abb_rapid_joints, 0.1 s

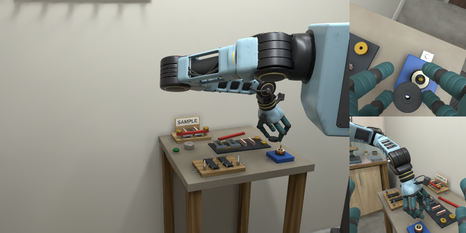R joints -8 52 2 137 125 -55 31, 337 -80 317, 7 100 -7, 100 -7 0, 112, tips 19 -66 131, 19 66 131, -19 66 131, -19 -66 131. L joints 62 68 -86 134 -126 56 -61, 403 142 96, 35 -33 -88, -68 -73 0, 30, tips 19 23 131, 19 -23 131, -19 -24 131, -19 24 131. Torso joints 775. Base. Camera -623 359 468, 94 15 -29, 15 -99 -2
T_ROB_R: MoveAbsJ [-7.7,51.7,2.4,136.7,125.3,-54.8,30.7], vmax, fine, tool0;
T_ROB_R: g_MoveTo 111.7;
T_ROB_R: Set_thumb [18.6,-65.8,131.2];
T_ROB_R: Set_index [18.6,65.7,131.2];
T_ROB_R: Set_middle [-18.6,65.7,131.2];
T_ROB_R: Set_ring [-18.6,-65.7,131.2];
T_ROB_L: MoveAbsJ [62.1,68.4,-86.0,134.1,-126.3,55.6,-60.9], vmax, fine, tool0;
T_ROB_L: g_MoveTo 29.9;
T_ROB_L: Set_thumb [18.6,23.1,131.2];
T_ROB_L: Set_index [18.6,-23.0,131.2];
T_ROB_L: Set_middle [-18.6,-24.0,131.1];
T_ROB_L: Set_ring [-18.6,24.2,131.5];
Set_torso [775.1];
Set_base [0.0,0.0,0.0];

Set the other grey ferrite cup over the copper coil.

T_ROB_R: MoveAbsJ [-7.8,51.7,2.4,136.8,125.3,-54.8,30.7], vmax, fine, tool0;
T_ROB_L: MoveAbsJ [60.9,62.4,-86.7,132.0,-129.7,56.7,-59.1], vmax, fine, tool0;
T_ROB_L: g_MoveTo 29.8;
T_ROB_L: Set_thumb [18.6,22.7,131.4];
T_ROB_L: Set_index [18.6,-23.4,130.9];
T_ROB_L: Set_middle [-18.6,-17.0,129.2];
T_ROB_L: Set_ring [-18.6,17.7,129.9];
